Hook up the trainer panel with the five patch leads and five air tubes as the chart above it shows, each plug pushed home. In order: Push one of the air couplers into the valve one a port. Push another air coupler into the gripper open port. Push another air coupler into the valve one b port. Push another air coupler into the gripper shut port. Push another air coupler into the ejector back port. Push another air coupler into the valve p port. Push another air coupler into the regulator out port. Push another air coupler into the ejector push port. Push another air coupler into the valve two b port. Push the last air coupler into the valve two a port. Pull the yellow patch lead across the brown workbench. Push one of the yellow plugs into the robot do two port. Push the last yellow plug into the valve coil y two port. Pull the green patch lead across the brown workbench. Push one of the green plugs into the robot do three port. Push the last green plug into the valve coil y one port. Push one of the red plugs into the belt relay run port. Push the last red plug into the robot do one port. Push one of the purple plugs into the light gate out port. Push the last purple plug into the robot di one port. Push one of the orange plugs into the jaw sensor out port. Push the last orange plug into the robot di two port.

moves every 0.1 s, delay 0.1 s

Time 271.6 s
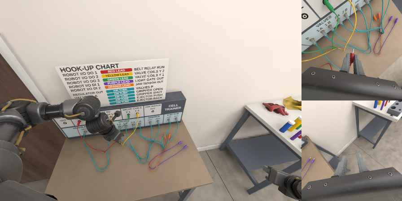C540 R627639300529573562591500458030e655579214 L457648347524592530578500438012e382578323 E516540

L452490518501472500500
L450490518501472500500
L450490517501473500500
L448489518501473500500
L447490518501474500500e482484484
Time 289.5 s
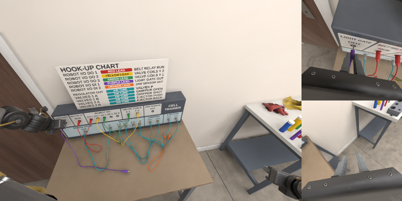C540 R627639301529573562591500458030e655579215 L366650366491584553598500517012e349553284 E516540

L500500500
L500500499
hold
hold
hold
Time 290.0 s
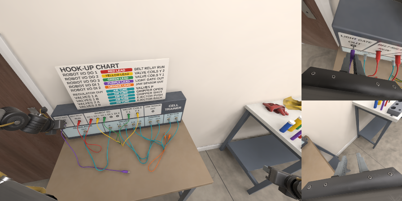C540 R627639300529573562591500458030e655579214 L367649364490583554598500518012e350552283 E516540

L500500501
L500500502
L499500503
L499500504
hold
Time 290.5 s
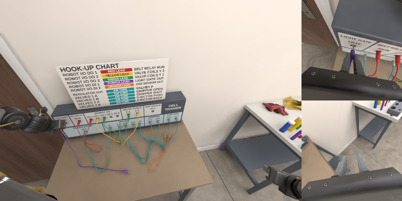C540 R627639301529573562591500458030e655579214 L367649365490584554598500518012e350552284 E516540

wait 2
L500500504
L499501504
L498500504
L498499504
L499499504
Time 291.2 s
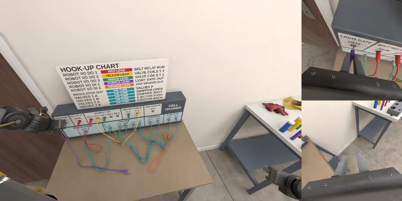C540 R627639301529573562591500458030e655579215 L367650365490584554598500518012e350553284 E516540

L500499505
R499500501 L500500504
hold
hold
L501500505
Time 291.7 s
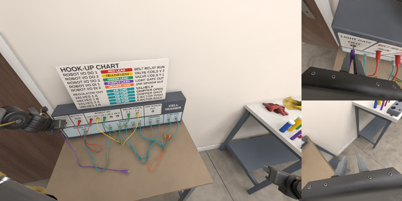C540 R627639301529573562591500458030e655579215 L367649365490584554598500518012e350553284 E516540

L501501505
R500500500 L500502505
L499501504
L498501504
hold
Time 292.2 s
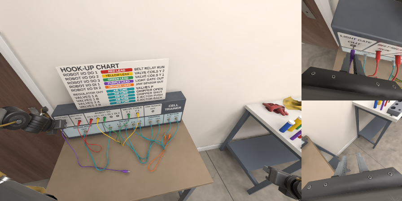C540 R627639301529573562591500458030e655579215 L367650365490584554598500518012e350553284 E516540

L497500504
R499500502 L496500504
L496499503
L496498504
L497498504
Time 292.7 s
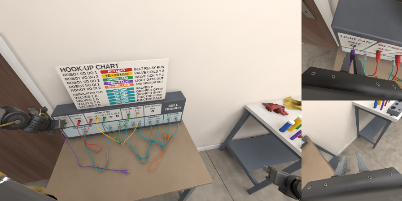C540 R627639301529573562591500458030e655579215 L366650365491584554598500517012e349552284 E516540

L498498504
hold
L500500502
hold
L499500503
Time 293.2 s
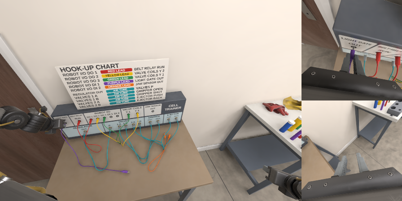C540 R627639301529573562591500458030e655579214 L366649365490583554598500518012e350552283 E516540

L499500504
L499500505
L499500505
L499500504500500500500
L499500505
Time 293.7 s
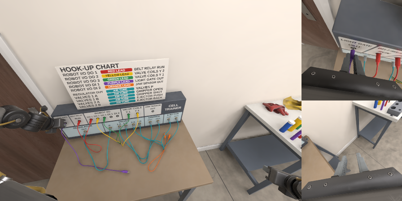C540 R627639301529573562591500458030e655579214 L366649367490584554598500518012e350553284 E516540

L498500505
L499500506500500500500
R500500501 L499500506
L499501507
L499501507500500500500
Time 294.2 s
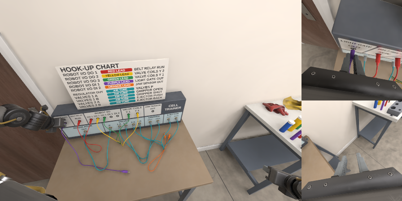C540 R627639301529573562591500458030e655579215 L366649367491584553598500518012e350554284 E516540

L499500507
L499500507
R500501502 L499501508500499500500
hold
L498500508500499500500
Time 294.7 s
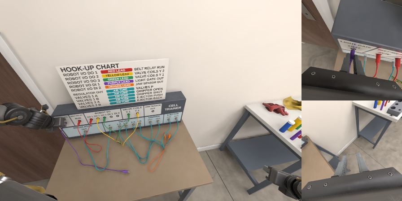C540 R627639301529573562591500458030e655579215 L366649368490585551598500518012e350556285 E516540

L498500507500500500500
L498500507499500500500
hold
R499500502 L498501507
L498501507500499500500
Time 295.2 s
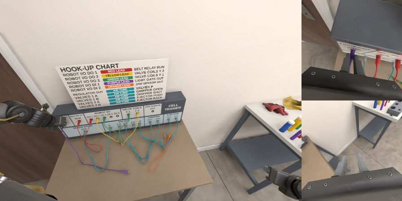C540 R627639301529573562591500458030e655579215 L365649369490587549598501518012e350558285 E516540

hold
L498500508500499500500
L498500508500500500500
hold
L498500508500500500500
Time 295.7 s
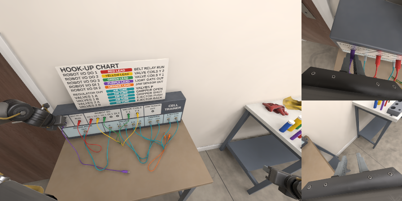C540 R627639301529573562591500458030e655579215 L365649369490588547598501519012e350560286 E516540

hold
L499502502500500500500
hold
hold
hold
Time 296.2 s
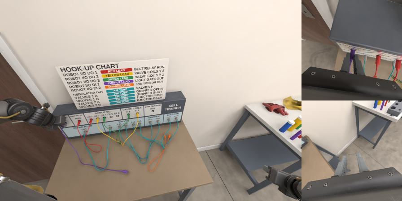C540 R627639301529573562591500458030e655579214 L365649368491588546598501518012e350560285 E516540

hold
L500501501
L500501499
hold
hold
hold
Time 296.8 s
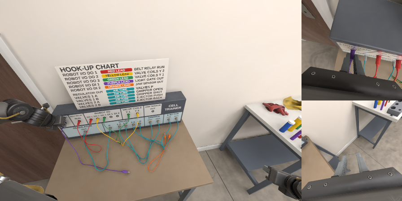C540 R627639301529573562591500458030e655579214 L366649368491588547598501518012e350559284 E516540

L501501499500500500518
hold
hold
hold
hold
